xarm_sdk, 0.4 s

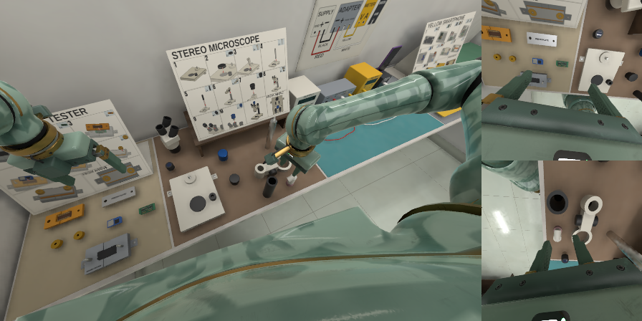R 332 -241 150, 4 -9 -100, 91 41 0, 42. L 406 276 247, 2 0 -100, 1 -100 0, 110. Base. Camera 133 -19 603, 50 -15 -85, -28 -96 0
right.set_servo_cartesian([331.7, -240.7, 149.8, -179.9, 5.5, 114.3])
right.set_gripper_position(321)
left.set_servo_cartesian([405.9, 275.8, 246.9, -180.0, -1.0, 0.4])
left.set_gripper_position(850)
base.move(0.0, 0.0, 0.0)

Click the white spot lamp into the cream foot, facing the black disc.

right.set_servo_cartesian([329.7, -281.9, 111.5, -179.7, 0.2, 97.6])
left.set_servo_cartesian([405.9, 275.9, 246.8, -179.9, -1.0, 0.4])
